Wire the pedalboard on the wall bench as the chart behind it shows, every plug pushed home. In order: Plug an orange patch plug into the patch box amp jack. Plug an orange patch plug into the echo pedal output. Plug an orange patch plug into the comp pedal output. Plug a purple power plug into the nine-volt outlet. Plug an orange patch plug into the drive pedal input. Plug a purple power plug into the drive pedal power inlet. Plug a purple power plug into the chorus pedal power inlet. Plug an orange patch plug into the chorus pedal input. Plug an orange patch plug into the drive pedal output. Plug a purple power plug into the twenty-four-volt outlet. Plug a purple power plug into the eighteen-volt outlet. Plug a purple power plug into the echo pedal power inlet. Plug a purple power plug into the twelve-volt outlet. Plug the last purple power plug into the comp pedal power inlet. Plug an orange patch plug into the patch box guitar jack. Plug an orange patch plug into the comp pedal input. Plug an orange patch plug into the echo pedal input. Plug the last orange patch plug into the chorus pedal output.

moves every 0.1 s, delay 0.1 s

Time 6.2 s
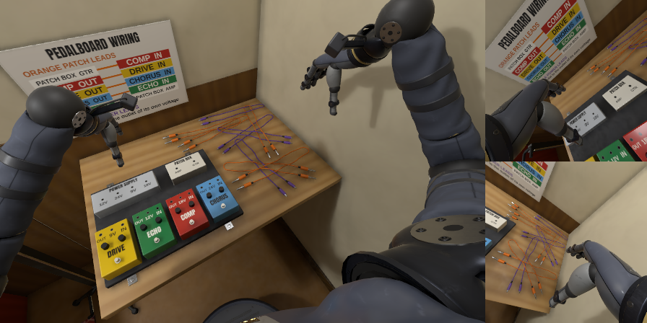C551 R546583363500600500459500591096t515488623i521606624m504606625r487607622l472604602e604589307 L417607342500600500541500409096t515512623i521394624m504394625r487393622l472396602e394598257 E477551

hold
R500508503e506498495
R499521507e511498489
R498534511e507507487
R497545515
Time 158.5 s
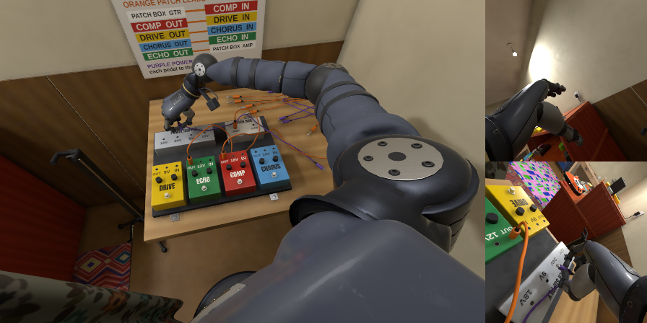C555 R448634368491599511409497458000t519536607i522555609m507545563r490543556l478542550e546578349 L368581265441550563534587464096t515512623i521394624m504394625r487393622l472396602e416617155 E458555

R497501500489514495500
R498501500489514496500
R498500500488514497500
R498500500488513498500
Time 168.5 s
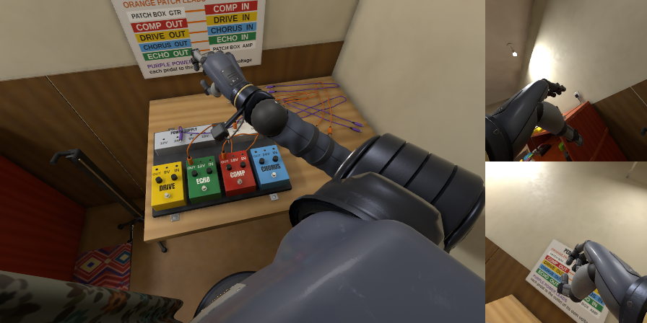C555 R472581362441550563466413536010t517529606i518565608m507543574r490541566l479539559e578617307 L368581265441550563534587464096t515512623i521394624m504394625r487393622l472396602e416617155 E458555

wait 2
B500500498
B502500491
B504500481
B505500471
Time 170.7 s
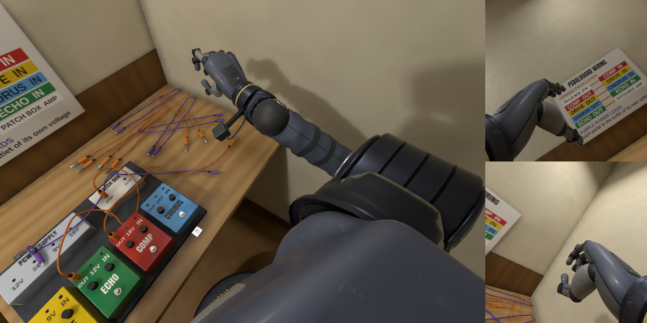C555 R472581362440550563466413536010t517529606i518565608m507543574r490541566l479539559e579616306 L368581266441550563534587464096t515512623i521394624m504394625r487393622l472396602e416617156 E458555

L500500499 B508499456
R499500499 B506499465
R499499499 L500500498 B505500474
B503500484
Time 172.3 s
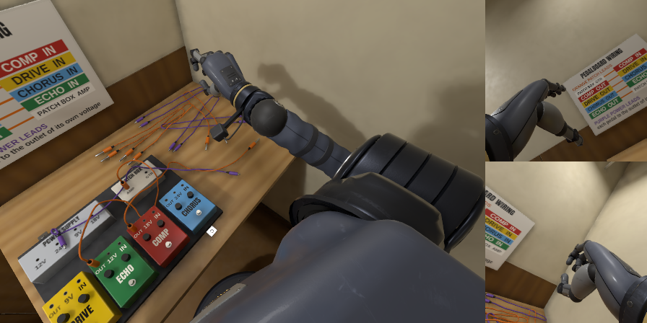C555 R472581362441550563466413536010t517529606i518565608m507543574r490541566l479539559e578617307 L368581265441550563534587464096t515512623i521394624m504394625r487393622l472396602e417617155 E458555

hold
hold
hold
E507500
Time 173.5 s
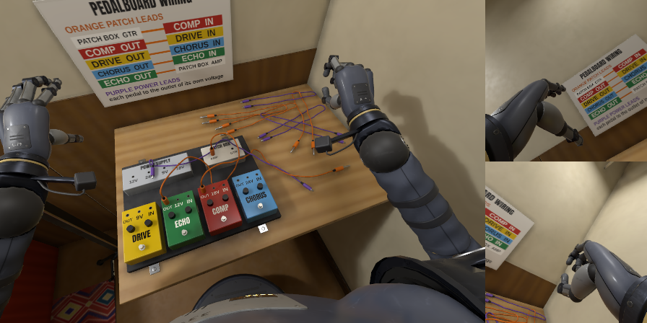C555 R551581356485550586492413549010t517529606i518565608m507543574r490541566l479539559e608617250 L410581332486550585508587451096t515512623i521394624m504394625r487393622l472396602e390617214 E491555

hold
hold
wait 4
Li499500500m500510500r500504501
Li497500500m500534493r500524499l501512505
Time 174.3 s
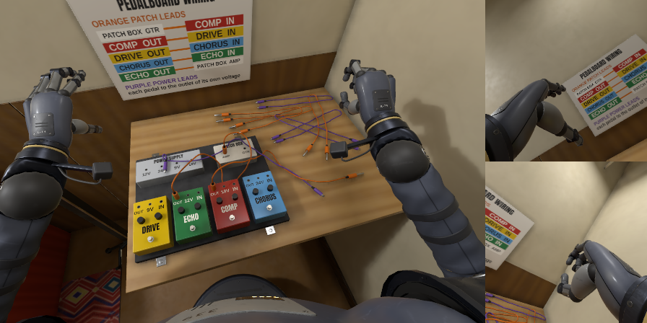C555 R557581353489550586494413549010t517529606i518565608m507543574r490541566l479539559e609617245 L415581336490550586506587450096t515512623i521394624m504394625r487393622l472396602e390617219 E494555

Li495500500m501555471r501558481l504543504
Li495500500m502550457r502560455l507563481
Lm502528461r503539449l506551456
Lm501508479l503523456
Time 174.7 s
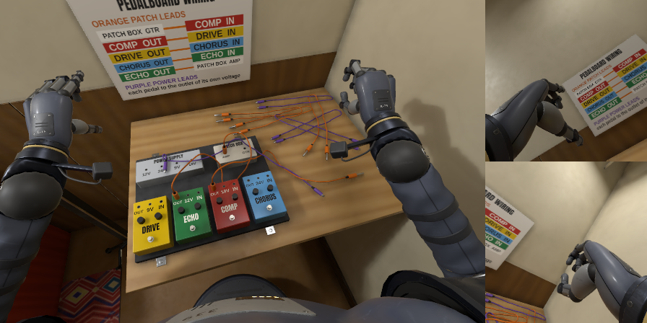C555 R557581353489550586494413549010t517529606i518565608m507543574r490541566l479539559e609617245 L415581336490550586506587450073t515512623i516395624m505453591r489456591l477451597e390617219 E494555

Lm501503492r501501488
Lm500500495l500499494
Lm500500496r500499496l500499497
hold
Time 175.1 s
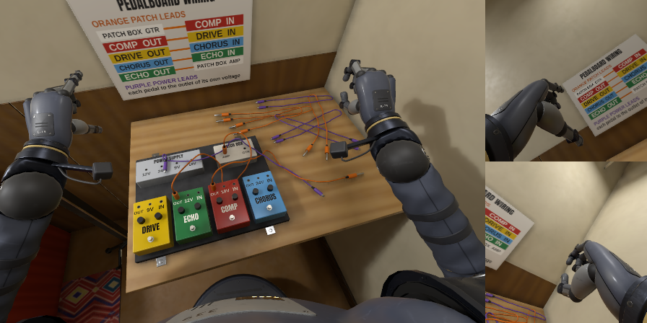C555 R557581353489550586494413549010t517529606i518565608m507543574r490541566l479539559e609617245 L415581336490550586506587450072t515512623i515395624m506457577r490460570l479462562e390617219 E494555

hold
L502502501498504499500t500495502i500510502
L504505502495509498500t500488501i500517498
L505507502492512498500t500489501i500516497
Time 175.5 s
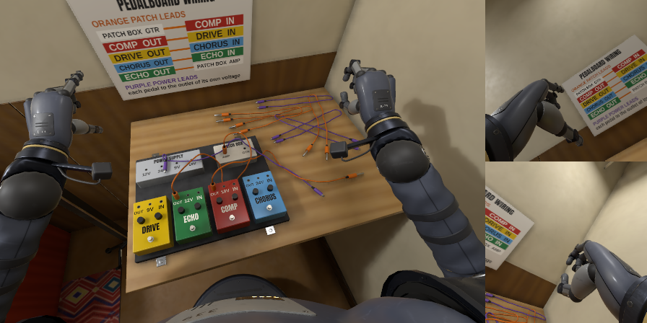C555 R557581353489550586494413549010t517529606i518565608m507543574r490541566l479539559e609617245 L416582336494552585505586448067t515510624i515400625m506457575r490459566l478461560e385613218 E494555

L505508503491514498500t500489499i500513489
L506509504491516497500t500490494i501512484
L507509504490517497500t500488487i501511487
L508509504490516497500t500488484i501510493
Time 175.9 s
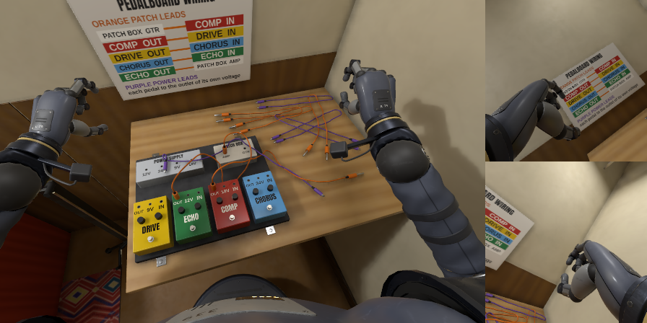C555 R557581353489550586494413549010t517529606i518565608m507543574r490541566l479539559e609617245 L420586338514563577495578437040t516494622i516421611m506457575r490459566l478461560e371594218 E494555

L508509504491515498500t501490488i501509499
L506507503492513499500t501488493i501507500
L504505502493511500500t501490497i500505500
L504505502494510500500t501490499i500504500
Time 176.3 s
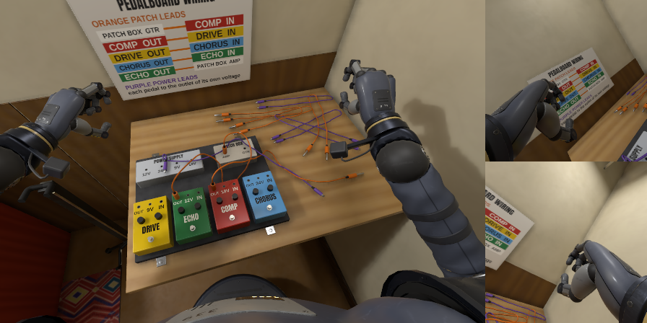C555 R557581353489550586494413549010t517529606i518565608m507543574r490541566l479539559e609617245 L423590339529571565484570431023t516482607i517431608m506457575r490459566l478461560e364578222 E494555

L503505502495508500500t500498499i501506498m500500499r500500499l501500499
L502504501496506500500t500501500i500502500m500499500r500501500
L502504501496506500500t501500500m500499500
L502503501496505500500t501497501m500500501r500500501
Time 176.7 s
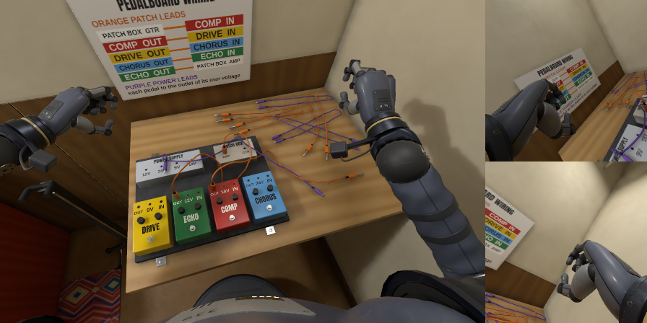C555 R557581353489550586494413549010t517529606i518565608m507543574r490541566l479539559e609617245 L425592339537576554474564428014t517475606i518436607m506456574r490460566l479461559e361563227 E494555

L502503501497505500500t500497500i500501500
L503504501496506500500t500493498i501508497m500500498r500499499l500500499
L504505503494508500500t500499500i500501500m500500499r499500500l500500501
L507508503492513501500i500498500m500500501l500500501
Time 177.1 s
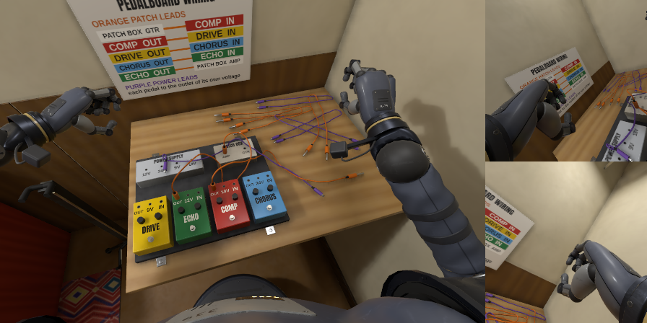C555 R557581353489550586494413549010t517529606i518565608m507543574r490541566l479539559e609617245 L425594340541578547470561426010t517471606i518437607m506456574r490460566l479461559e361563229 E494555

L509509504491516502500t500502501m500500501r500500501
L509508504491516502500m500500501
L508508504491516502500
L508509503491516503500
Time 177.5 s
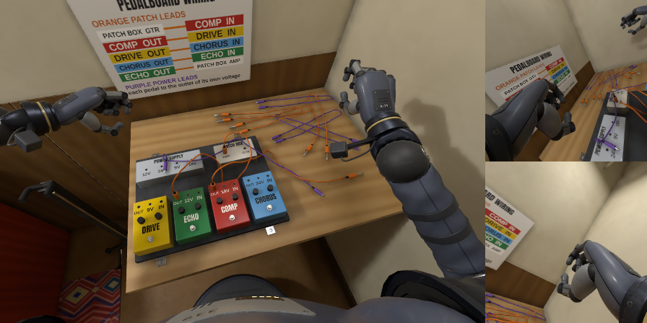C555 R557581353489550586494413549010t517529606i518565608m507543574r490541566l479539559e609617245 L429598340548584524450549428011t518471606i518435607m506456574r490460566l479461560e364573241 E494555

L508509504491516504500
L508510504490516505500
L508510504491516505500
L509509504492516506500
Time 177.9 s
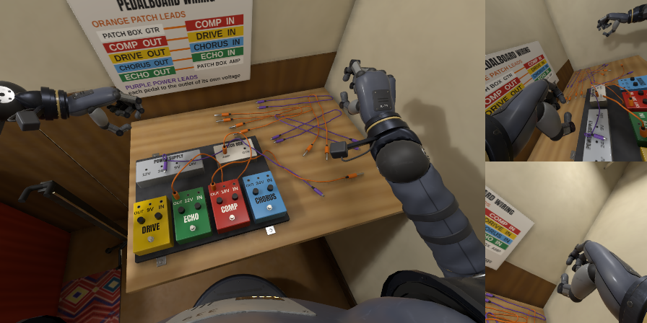C555 R557581353489550586494413549010t517529606i518565608m507543574r490541566l479539559e609617245 L432602341547588503433538435011t518471606i518435607m506456574r490460566l479461560e368577251 E494555

L509509504492516506500
L508509504492516507500
L508510504492515507500
L509510504493515507500
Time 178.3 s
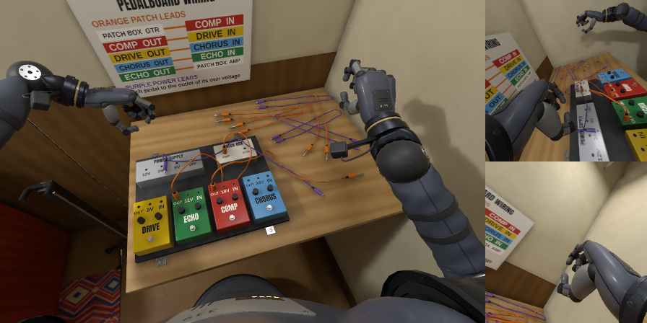C555 R557581353490550586494413549010t517529606i518565608m507543574r490541566l479539559e609617245 L436606342537591482417524450011t518471606i518435607m506456574r490460566l479461560e376579266 E494555

L509513503493516508500
L508517503493516508500
L507527503494515507500
L506537502495514507500e526503523
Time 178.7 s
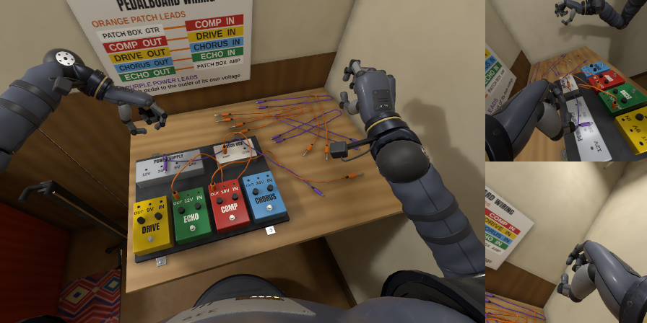C555 R557581353490550586494413549010t517529606i518565608m507543574r490541566l479539559e609617245 L439614343518591463404508472011t518471606i518435607m506456574r490460566l479461560e389579283 E494555

L504539501496511506500e522504517
L502532500498506504500e515506510
L500521499499503502500e508506504
hold
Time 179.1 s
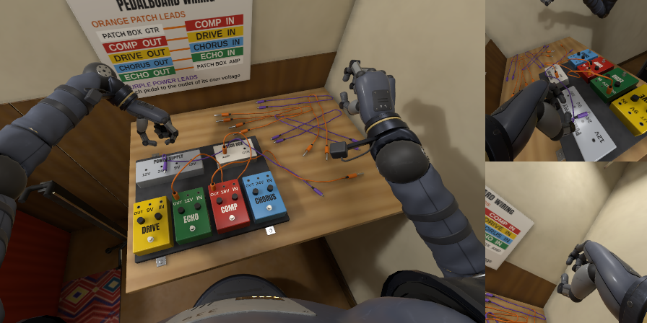C555 R557582353489550586494413549010t517529606i518565608m507543574r490541566l479539559e609617245 L440629343506590456401500486011t518471606i518435607m506456574r490460566l479461560e396582288 E494555

L500501500
hold
hold
L500508494499499499500
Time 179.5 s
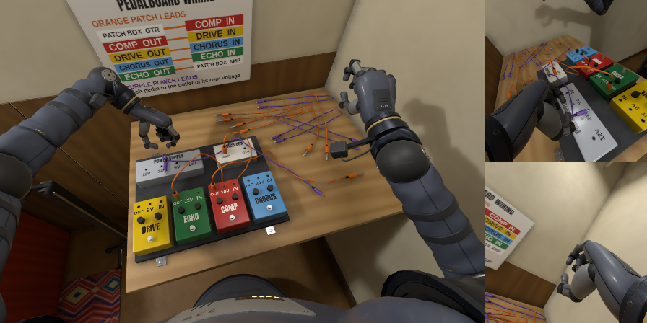C555 R557581353489550586494413549010t517529606i518565608m507543574r490541566l479539559e609617245 L440630343506590456401500486011t518471606i518435607m506456574r490460566l479461560e396581288 E494555

L500522485496498499500
L501528482495498499500
L501524487
L501517492
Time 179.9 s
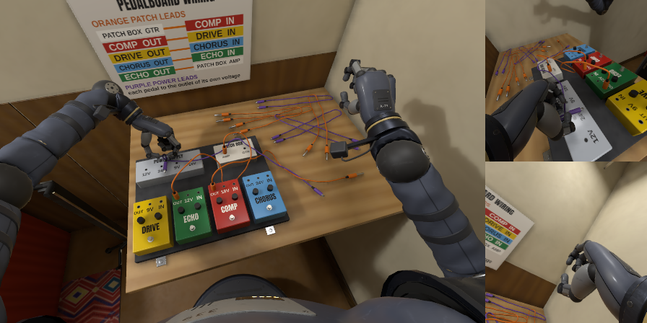C555 R557581353489550586494413549010t517529606i518565608m507543574r490541566l479539559e610617245 L440639337508587452401500484011t518471606i518435607m506456574r490460566l479461560e395587284 E494555

L501511494
L501507497
L500505499
hold
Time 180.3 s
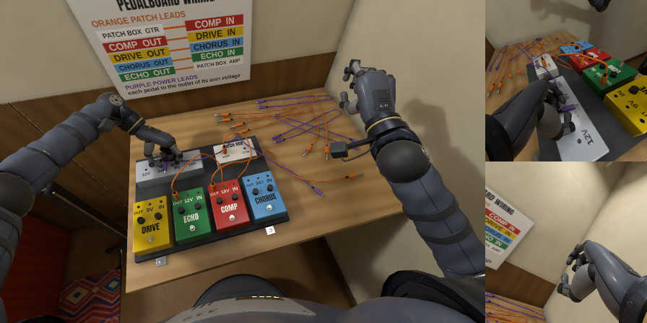C555 R557581353489550586494413549010t517529606i518565608m507543574r490541566l479539559e609617245 L440643336508587452401500484011t518471606i518435607m506456574r490460566l479461560e394589283 E494555

hold
Lt499495501i500504501
L500503499
Li500504500
